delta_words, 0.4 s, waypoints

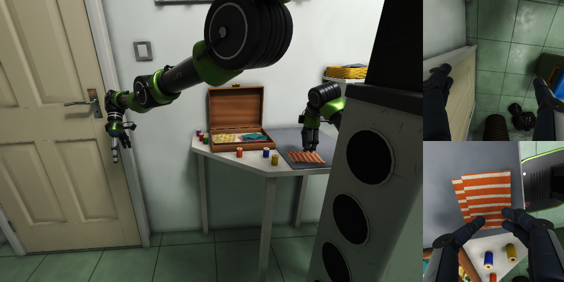R 379 353 750, 0 100 1, -10 1 -100, 26, tips 0 -22 145, 12 21 147, -12 21 147. L -422 382 815, 0 100 0, 7 0 -100, 126, tips 0 75 145, 12 -74 147, -12 -74 147. Base. Camera 1200, -1 39 92, 100 4 0

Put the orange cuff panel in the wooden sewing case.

R right 6 down 31 near 32 tipnear 1 cw 1 open 1t500500500i500500500m500500500 L right 0 B500500500
